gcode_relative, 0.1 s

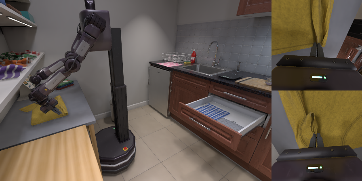R 516 -192 818, -23 -3 -97, 96 14 -23, 4. L 417 109 812, -50 -7 -87, -86 -12 50, 2. Base. Camera 273 1154 1356, -41 -82 -39, -89 45 -2

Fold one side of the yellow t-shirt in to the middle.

T1 G91 G1 X0.3 Y-0.5 Z-1.9 A0.0 B0.0 C0.0 S1.9
T2 G91 G1 X0.7 Y0.9 Z-1.4 A-0.2 B0.4 C0.0 S0.5
